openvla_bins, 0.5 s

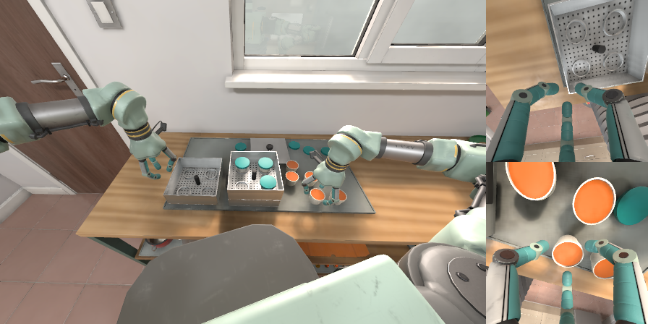R 280 114 602, 0 69 73, 99 11 -10, 64, tips 0 -40 146, 35 20 146, -35 20 146. L -278 27 551, 0 69 73, 96 -21 20, 30, tips 0 23 147, 20 -12 147, -20 -11 146. Base. Camera 1298, 0 -69 -73

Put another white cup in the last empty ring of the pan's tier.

128 131 131 128 128 128 84 128 133 128 123 125 128 133 125 128 128 128 128 128 128 128 55 128 128 128 128 128 128 128 128 128 128 128 128
